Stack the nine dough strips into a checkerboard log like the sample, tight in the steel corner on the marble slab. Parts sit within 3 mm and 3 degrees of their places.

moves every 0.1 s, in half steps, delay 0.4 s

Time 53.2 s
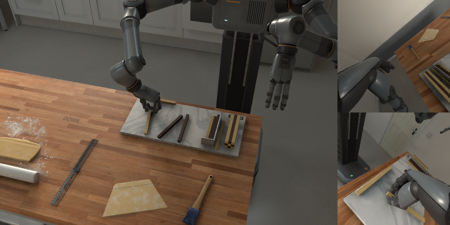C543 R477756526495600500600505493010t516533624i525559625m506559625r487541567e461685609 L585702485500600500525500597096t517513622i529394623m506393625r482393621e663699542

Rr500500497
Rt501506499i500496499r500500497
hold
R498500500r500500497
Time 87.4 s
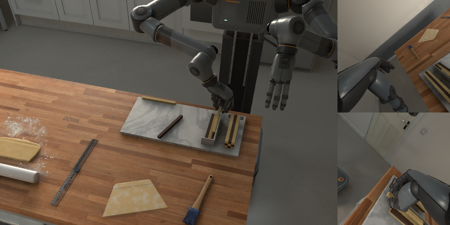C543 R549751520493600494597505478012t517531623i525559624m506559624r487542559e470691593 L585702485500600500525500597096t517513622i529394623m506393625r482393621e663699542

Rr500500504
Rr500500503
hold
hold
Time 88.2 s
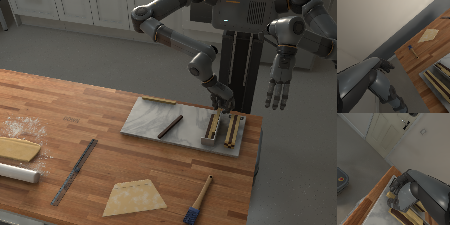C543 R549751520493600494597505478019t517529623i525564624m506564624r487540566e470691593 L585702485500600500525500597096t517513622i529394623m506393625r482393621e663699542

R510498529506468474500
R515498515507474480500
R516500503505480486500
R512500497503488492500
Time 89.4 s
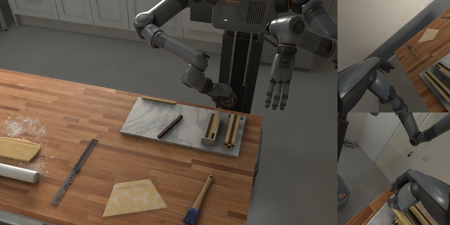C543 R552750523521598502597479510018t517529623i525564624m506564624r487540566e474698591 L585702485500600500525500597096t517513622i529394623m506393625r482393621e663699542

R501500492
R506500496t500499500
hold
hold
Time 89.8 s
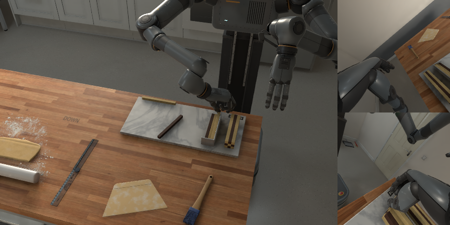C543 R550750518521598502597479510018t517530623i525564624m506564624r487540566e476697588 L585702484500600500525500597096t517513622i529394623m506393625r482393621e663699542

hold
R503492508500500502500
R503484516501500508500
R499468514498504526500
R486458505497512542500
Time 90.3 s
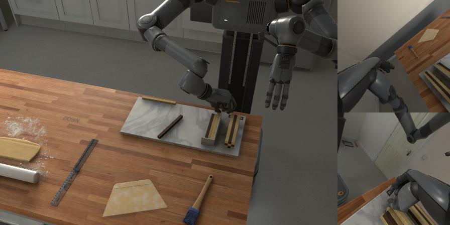C543 R551750517521598502597479510019t518529623i525564624m506564624r487540566e477698587 L585702485500600500525500597096t517513622i529394623m506393625r482393621e663699542

R448466495498530534500
R409482490501548516500
R387492487502558504500e450472565
R381496486500560502500e456470565
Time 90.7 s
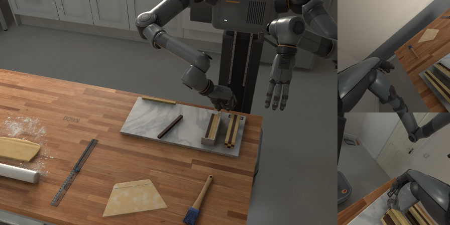C543 R550745519507600501599493508019t517529623i525564624m506564624r487540566e475690587 L585702484500600500525500597096t517513622i529394623m506393625r482393621e663699542

R389500487500556500500
R403502488500550500500
R423506489500536500500
R443514494500524500500
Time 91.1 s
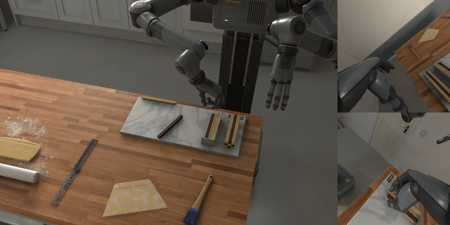C543 R530741517495600502596505472019t517529623i525564624m506564624r487540566e465683599 L585702484500600500525500597096t517513622i529394623m506393625r482393621e663699542

R466516496500512502500
R482512497500504502500
hold
R500502500
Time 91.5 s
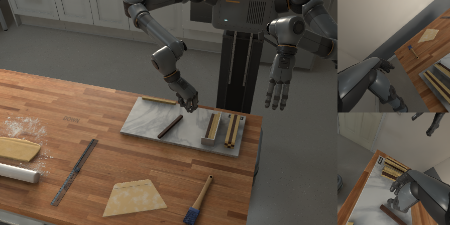C543 R510742515496600503581505442019t517529623i525564624m506564624r487540566e461681608 L585702485500600500525500597096t517513622i529394623m506393625r482393621e663699542

hold
hold
hold
R500508502
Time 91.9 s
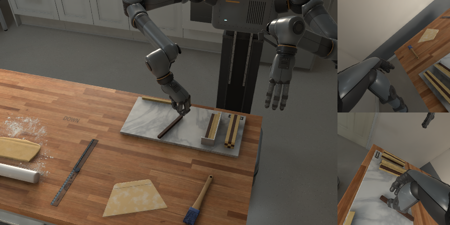C543 R507745514496600504579506439019t517529623i525564624m506564624r487540566e461682608 L585702484500600500525500597096t517513622i529394623m506393625r482393621e663699542

R502520502
R502534504
R500542504
R498538502
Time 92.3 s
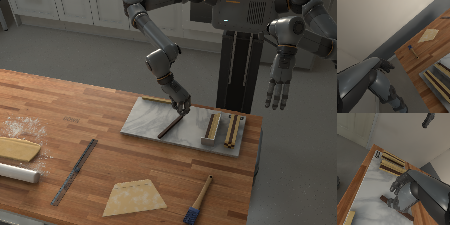C543 R507745514496600504579506439019t517529623i525564624m506564624r487540566e461682609 L585702485500600500525500597096t517513622i529394623m506393625r482393621e663699542

R500528502
R500518500
R500512500
R500506500
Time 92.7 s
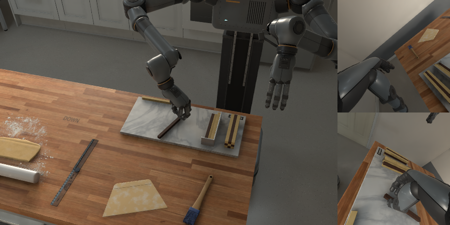C543 R507753515496600504579506439019t517529623i525564624m506564624r487540566e461685608 L585702485500600500525500597096t517513622i529394623m506393625r482393621e663699542

hold
Rt500502500i500498500m500498500
Rt500504500i500496500m500496500
Rt500504500
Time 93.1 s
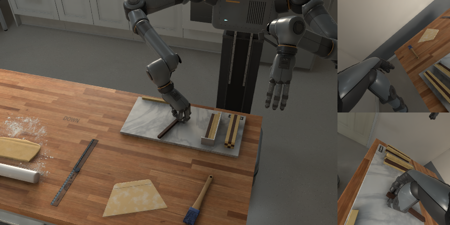C543 R507756515496600504579505439019t517529623i525564624m506564624r487540566e461687608 L585702485500600500525500597096t517513622i529394623m506393625r482393621e663699542

Rt500504500i500496500m500496500
Rt500504500i500496500m500496500
Rt500504500i500495500m500496500
Rt500499500i499495500m500501500
R498504502500500500500t500502499i500498499m500499499
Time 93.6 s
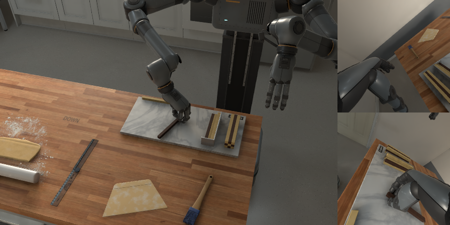C543 R507756515496600503579505439012t517532623i525561624m506561624r487540566e461687608 L585702485500600500525500597096t517513622i529394623m506393625r482393621e663699542

Rt501507498i500498499m500497499r500500498
Rr500500497
Ri500497499r500500497
Rr500500497
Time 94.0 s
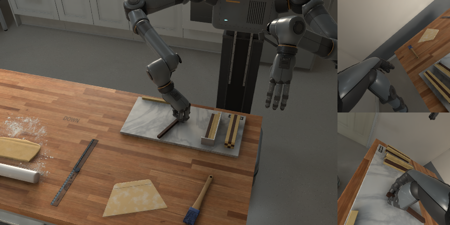C543 R507756515496600503579505439010t517533624i525559625m506559625r487540566e461687608 L585702485500600500525500597096t517513622i529394623m506393625r482393621e663699542

Rt500505499r500500497
Rr500500497
hold
R498502502r500501498
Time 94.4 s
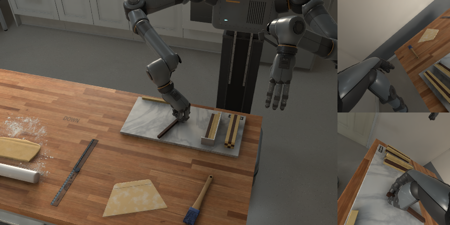C543 R507756515496600503579505439007t517535623i525559625m506558625r487540563e461687608 L585702485500600500525500597096t517513622i529394623m506393625r482393621e663699542

R500492502e498486500
R500480500e496482504
R500456500496500504500
R508440503492498507500
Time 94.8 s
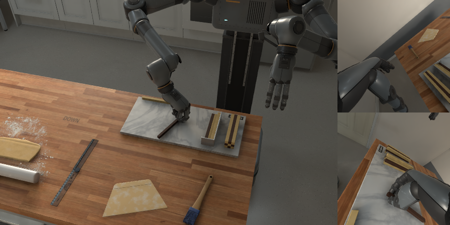C543 R507756515496600503579505439007t517535623i525559625m506558624r487541560e461687608 L585702485500600500525500597096t517513622i529394623m506393625r482393621e663699542

R541440509492486505500
R575452517494474502500
R598472522498466502500
R606486521500464502500
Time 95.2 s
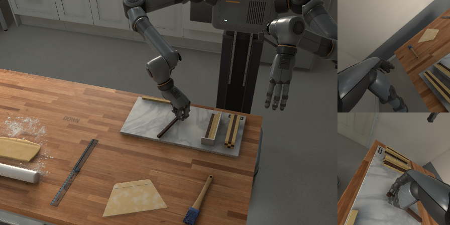C543 R507750515494600501579506439007t517535623i525559625m506559625r487541559e460682610 L585702484500600500525500597096t517513622i529394623m506393625r482393621e663699542

R602496522500466500500e519510459
R589500520500470500500e521508459
R569508516500478498500e520510465
R547512511500486498500t501504499m500497498
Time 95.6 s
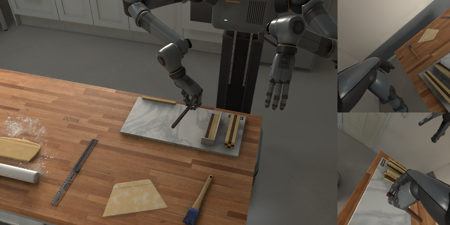C543 R524741518492600496590506456007t517535623i525559625m506558625r487541559e462682604 L585702485500600500525500597096t517513622i529394623m506393625r482393621e663699542

R526512506
R512508503
R506506502
hold
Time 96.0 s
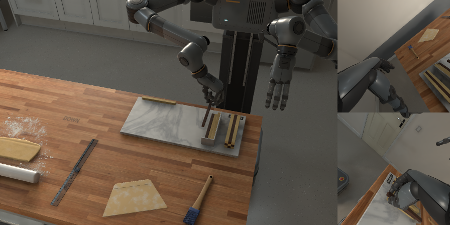C543 R541742522493600495596505474007t517535623i525559625m506558625r487542559e466684597 L585702485500600500525500597096t517513622i529394623m506393625r482393621e663699542

hold
hold
hold
R500510498502496500500
